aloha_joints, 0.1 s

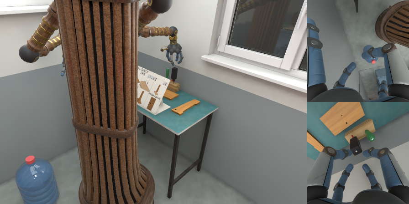R joints -43 60 90 78 -59 -70 -22, 807 -249 290, 21 -13 -97, 94 -23 24, 54, tips 0 -38 178, 35 0 178, 0 35 178, -35 0 179. L joints -61 -43 71 117 40 -97 93, 392 524 253, 0 0 -100, 0 -100 0, 31, tips 0 29 163, 142 0 161, 0 -22 163, -142 0 161. Torso joints 656. Base. Camera -1087 -498 964, 84 19 -50, 25 -97 5
[-1.071, -0.745, 1.235, 2.034, 0.701, -1.698, 1.622, 0.16, 0.000, 0.029, 0.163, 0.142, 0.000, 0.161, 0.000, -0.022, 0.163, -0.142, 0.000, 0.161, -0.756, 1.042, 1.563, 1.354, -1.025, -1.218, -0.380, 0.28, 0.000, -0.038, 0.178, 0.035, 0.000, 0.178, 0.000, 0.035, 0.178, -0.035, 0.000, 0.179, 0.656, 0.000, 0.000, 0.000]

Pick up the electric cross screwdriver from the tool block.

[-1.070, -0.746, 1.236, 2.034, 0.702, -1.699, 1.621, 0.13, 0.000, 0.025, 0.163, 0.146, 0.000, 0.157, 0.000, -0.019, 0.163, -0.147, 0.000, 0.157, -0.736, 1.024, 1.570, 1.311, -1.014, -1.176, -0.355, 0.28, 0.000, -0.038, 0.178, 0.037, 0.000, 0.179, 0.000, 0.037, 0.179, -0.037, 0.000, 0.179, 0.656, 0.000, 0.000, 0.000]
